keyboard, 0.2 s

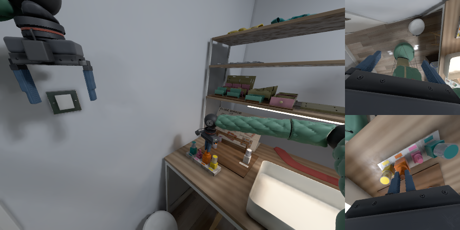R 236 488 643, -1 100 0, -40 0 91, 14. L -269 59 285, 0 100 0, 96 0 27, 110. Base. Camera 622, 0 35 94, 100 0 0

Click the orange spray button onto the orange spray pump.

R> a1 f10 x6 L> s1
